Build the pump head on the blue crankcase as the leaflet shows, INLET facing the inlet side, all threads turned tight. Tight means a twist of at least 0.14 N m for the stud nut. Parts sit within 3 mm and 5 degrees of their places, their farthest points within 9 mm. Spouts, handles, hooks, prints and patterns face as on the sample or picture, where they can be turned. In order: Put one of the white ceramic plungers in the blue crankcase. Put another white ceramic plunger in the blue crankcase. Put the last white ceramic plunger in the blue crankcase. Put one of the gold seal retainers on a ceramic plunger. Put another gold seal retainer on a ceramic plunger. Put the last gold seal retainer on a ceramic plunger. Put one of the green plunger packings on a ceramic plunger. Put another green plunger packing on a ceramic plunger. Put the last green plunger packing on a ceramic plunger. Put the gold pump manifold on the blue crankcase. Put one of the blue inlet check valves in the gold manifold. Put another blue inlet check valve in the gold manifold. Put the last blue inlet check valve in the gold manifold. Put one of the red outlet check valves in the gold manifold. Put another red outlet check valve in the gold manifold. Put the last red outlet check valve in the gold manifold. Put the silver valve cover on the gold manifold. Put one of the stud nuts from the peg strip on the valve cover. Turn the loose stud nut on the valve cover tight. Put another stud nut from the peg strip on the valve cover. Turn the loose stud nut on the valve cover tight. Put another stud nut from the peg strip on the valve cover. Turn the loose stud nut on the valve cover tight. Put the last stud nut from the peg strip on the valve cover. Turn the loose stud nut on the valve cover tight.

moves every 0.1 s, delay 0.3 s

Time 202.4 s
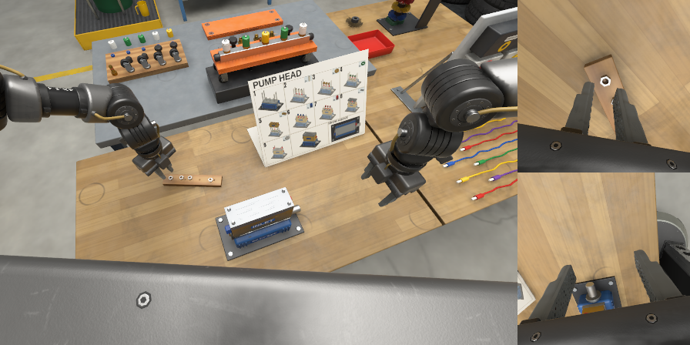C560 R573636312499600500535500406068e625539304 L423672345500600500559500581023e384563317 E503560

R504508501
R501503500
hold
hold
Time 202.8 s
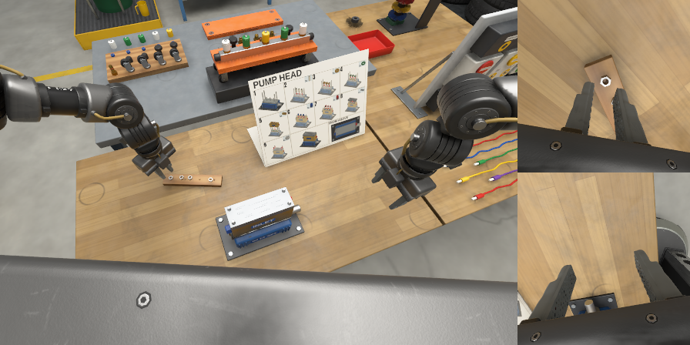C560 R580642313499600500535500406068e632544298 L423672345500600500559500581023e385563317 E503560

hold
L500504500500499500500
L501510500500498500500
L501516501500497500500
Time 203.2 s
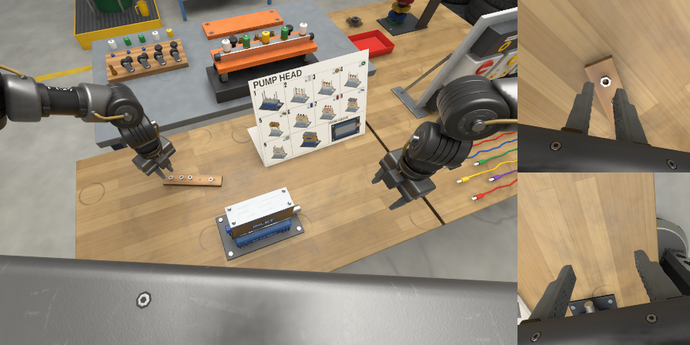C560 R581643313500600500535500406068e632544298 L423672345500600500559500581023e385563317 E503560

L501519501500497500500
L501517501500498500500
L501513500500498500500
L500507500
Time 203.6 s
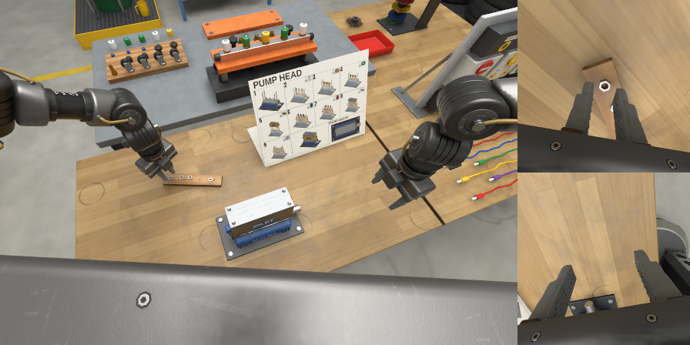C560 R581643313500600500535500406068e632544297 L423677345500600500557500582023e386566317 E503560

hold
hold
L500499500500500500477
hold
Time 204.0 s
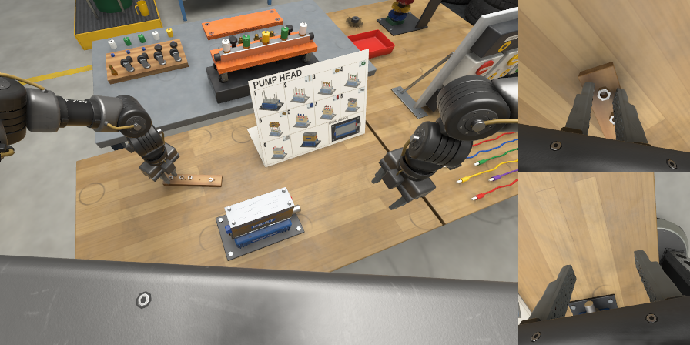C560 R581643313500600500535500406068e632544297 L423681345500600500555500584023e388570317 E503560

L500500500
hold
hold
hold
L500495500
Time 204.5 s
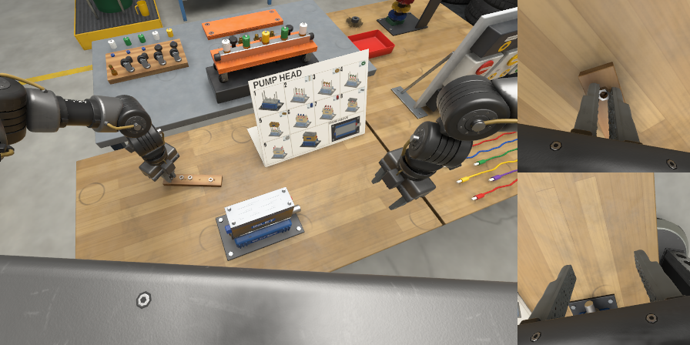C560 R581643313500600500535500406068e632544297 L423681345500600500555500584012e388570317 E503560

L500488499
L503479498500499500500
L507472494500497500500
L516465486500493500500e495478502
L525463479500489500500
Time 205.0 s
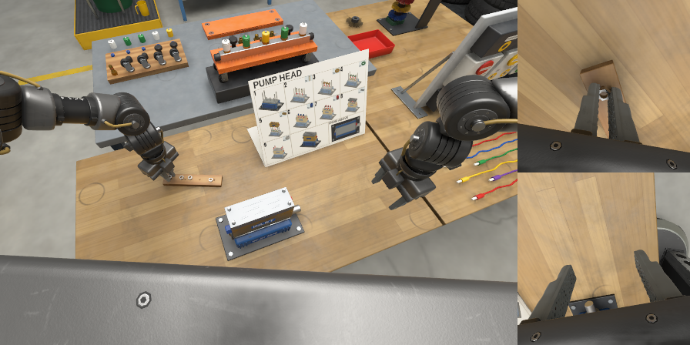C560 R581643313500600500535500406068e632544297 L423678345500600500555500584012e387568317 E503560

L532463473500485500500
L536465470499483500500
L538467467499483500500
L540469466499482500500
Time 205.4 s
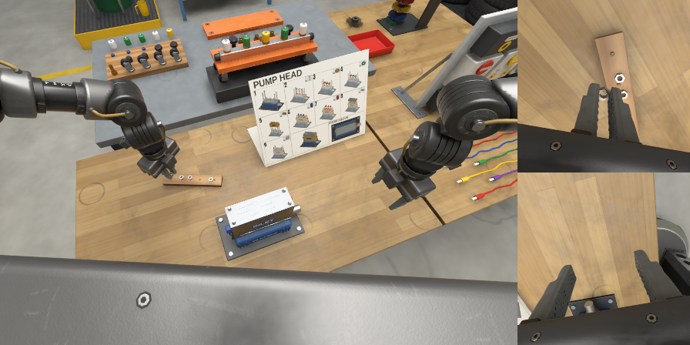C560 R581642313500600500535500406068e632544297 L431664339500600501544499590012e385561318 E503560

L541470465499481500500e532486517
L542472465499481500500e542479520
L543474465499481500500e549473521
L543477464499480500500e556477519
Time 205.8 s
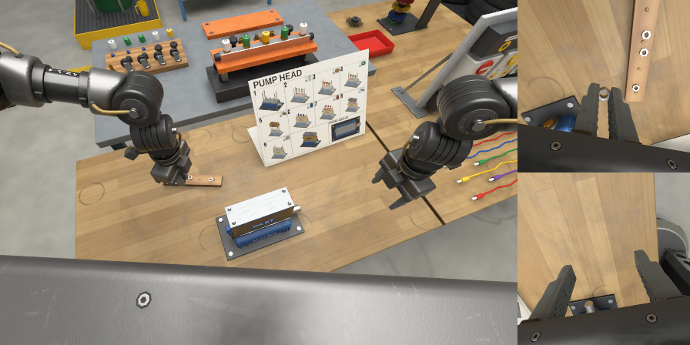C560 R581642313500600500535500406068e632544297 L447650325500600501521499598012e391556322 E503560

Re499499500 L543479464499480500500e563474515
L542482464499480500500e567476510
L537487467499482500500
L531493471500484500500
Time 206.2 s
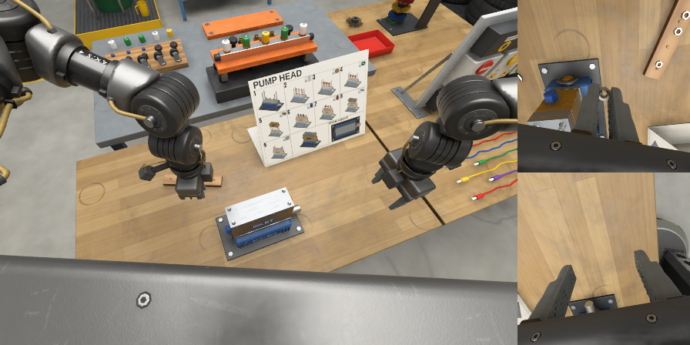C560 R581643313500600500535500406068e632544297 L464640311500600501494499600012e410547329 E503560

L526499477500487499500
L521505482500490499500
L513509489499494500500
L507510495500497500500
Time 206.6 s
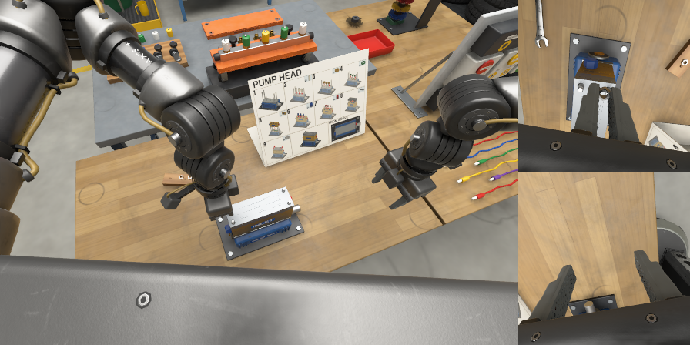C560 R580642313500600500535500406068e632544297 L478635299500600501470499595012e434539333 E503560

L502507498
L500503499
hold
hold
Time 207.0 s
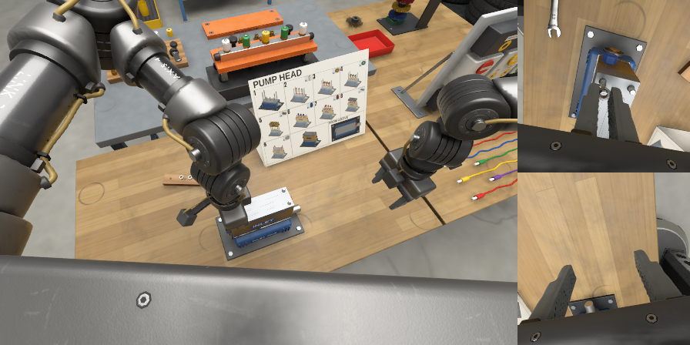C560 R580642313500600500535500406068e632544297 L483639294500600500463500593012e444543332 E503560

L500501500
L499504500
L499505499
L499506499
L499506500
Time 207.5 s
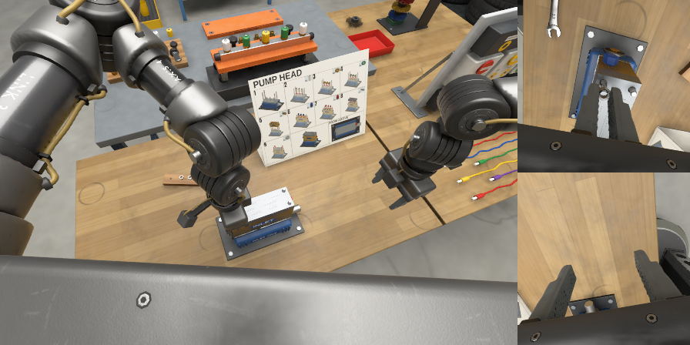C560 R581642313500600500535500406068e632544297 L483639294500600501463499593012e444544332 E503560

L499506500
L500506500
L500506500
L500506500
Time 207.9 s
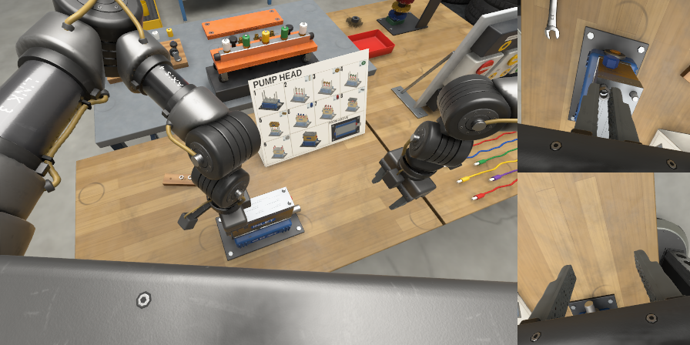C560 R581642313500600500535500406068e632544297 L483642294500600500463500593012e444547332 E503560

L500507500
L500500500
hold
hold
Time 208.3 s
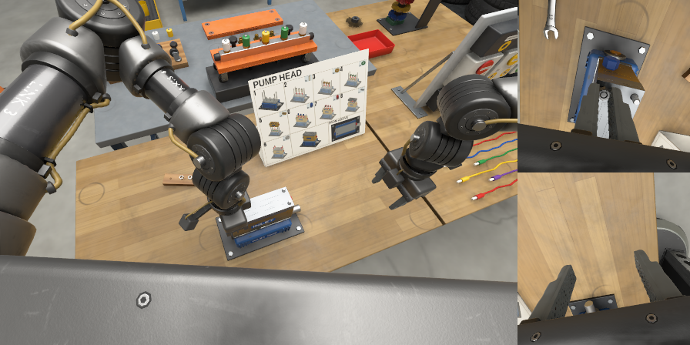C560 R581642313500600500535500406068e632544298 L483643294500600501463499593012e444548332 E503560

hold
hold
hold
L500500500499525500500
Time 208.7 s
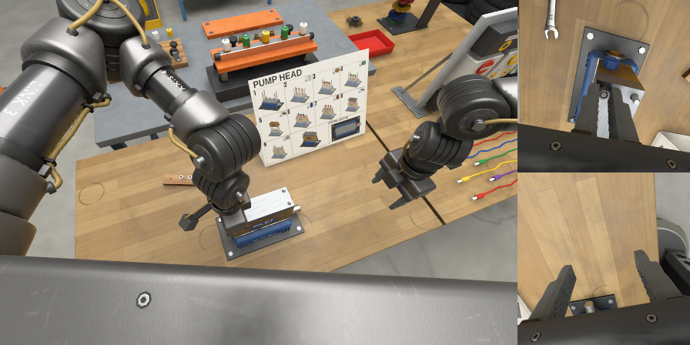C560 R581642313500600500535500406068e632544297 L483643294500600501463499593012e444548332 E503560

L500500500499550500500
L500500500500562500500
L500500500500563500500e500499500
L500500500500564500500
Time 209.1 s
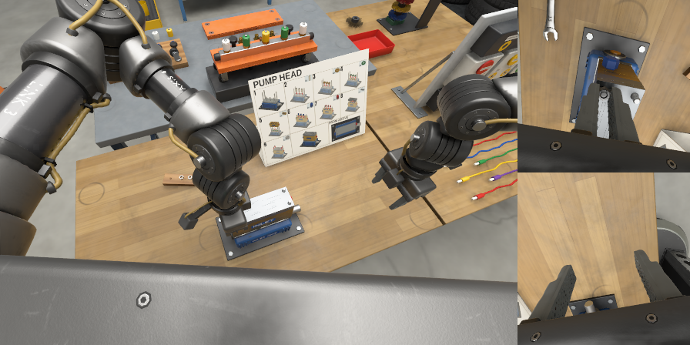C560 R581642313500600500535500406068e632544297 L483643294500600500474500596012e444548332 E503560

L500500500500563500500
L500500500500563500500e500499500
L500500500500563500500
L500500500500563500500
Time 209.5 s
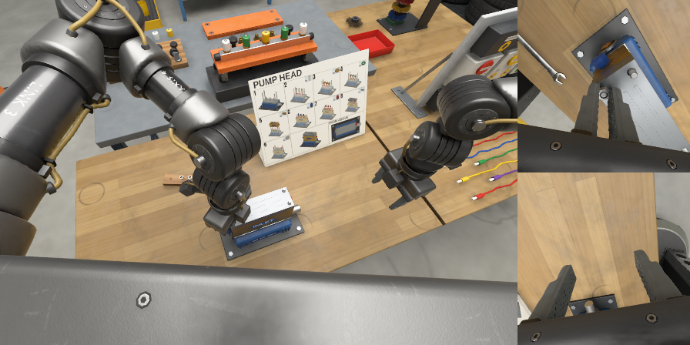C560 R581642313500600500535500406068e632544297 L483643294500600500558500581012e444549332 E503560

Re500500500 L500500500500564500500e500499500
L500500500500565500500
L500500500500565500500
L500500500500563500500
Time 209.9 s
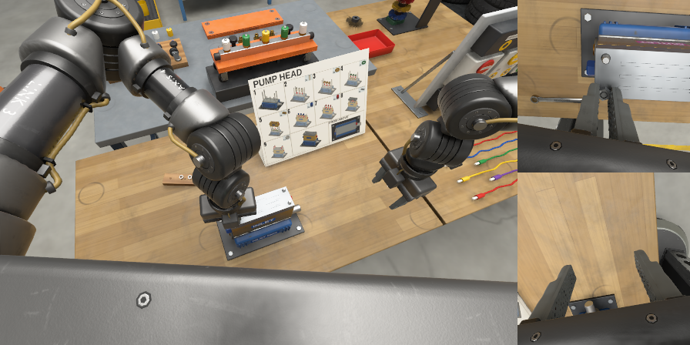C560 R581642313500600500535500406068e632544297 L483643294500600500600500507012e444548332 E503560

L500500500500563500500e501497500
L500500500500564500500
L500500500500564500500
L500500500500565500500
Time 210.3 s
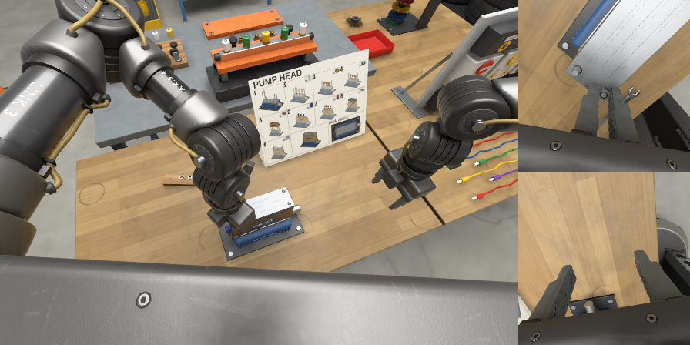C560 R581642313500600500535500406068e632545297 L483643294500600500567500426012e444549332 E503560

L500500500500564500500
L500500500500564500500e500499500
L500500500500564500500
L500500500500564500500
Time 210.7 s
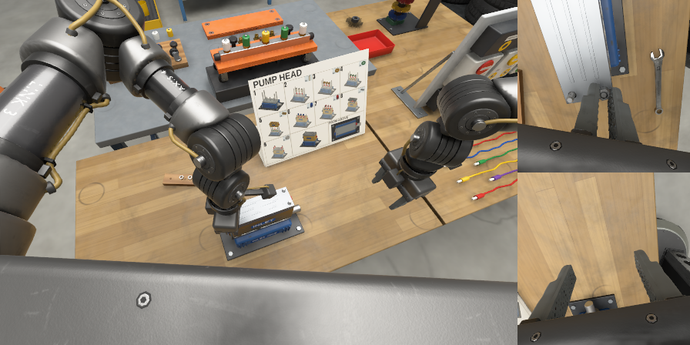C560 R581642313500600500535500406068e632545297 L483643294500600500484500401012e444548332 E503560

L500500500500563500500e500499500
L500500500500556500500
L500500500500546500510
L500500500500527500509
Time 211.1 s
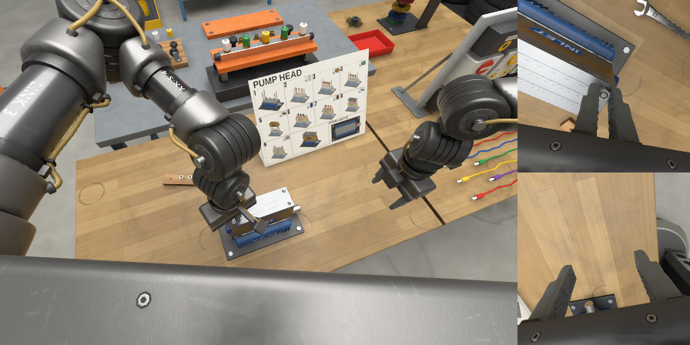C560 R581642313500600500535500406068e632545297 L483643294500600500413500451012e444548332 E503560

L500500500500510500500
hold
L500500500500496500500
L500500500500475500500
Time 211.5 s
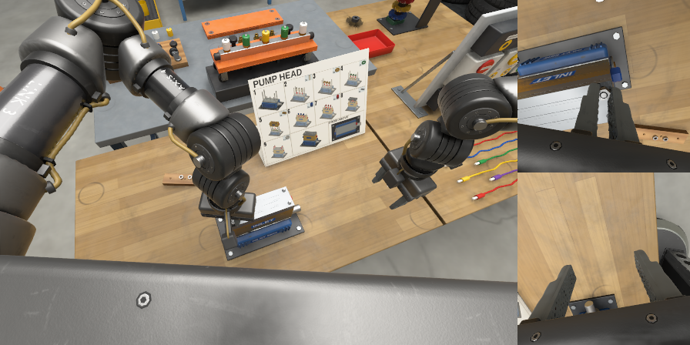C560 R581642313500600500535500406068e632544297 L483643294500600500401500512017e444548332 E503560

L499500500500452500500e501498499
L499500500500439500500
L500500500500437500500
L500500499500437500500
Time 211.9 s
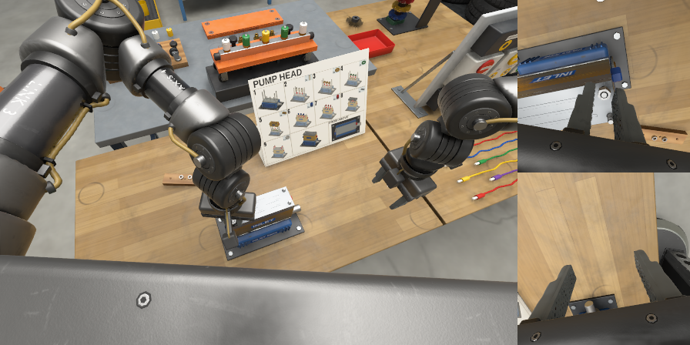C560 R581642313500600500535500406068e632544297 L483643294500600500400500501021e444548332 E503560

L500500500500436500500e500498501
L500500500500436500500
L500500500500437500500
L500499500500437500500
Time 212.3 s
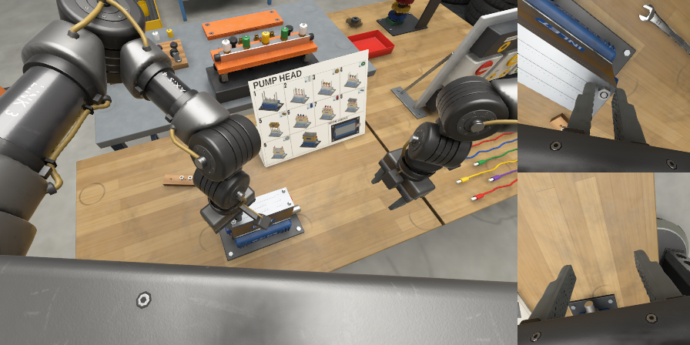C560 R581643313500600500535500406068e632545297 L483644294500600500435500424021e444549332 E503560

L500500500500437500500
L500500499500436500500e502500499
L500500499500436500500
L500500500500436500500
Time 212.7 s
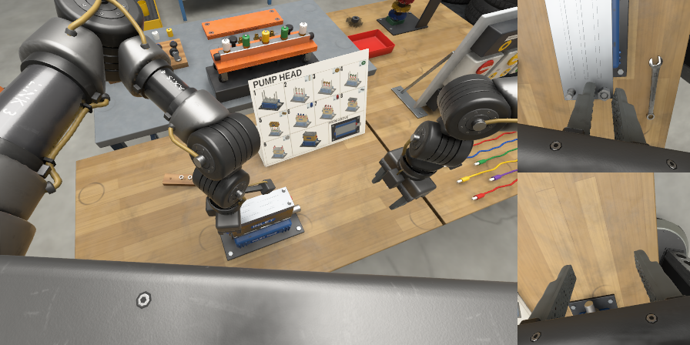C560 R580642313500600500535500406068e632544297 L483643294500600500519500402021e443548332 E503560

L499500500500437500500e501499499
L499500500500437500500
L500500500500436501500
L500499500500437501500
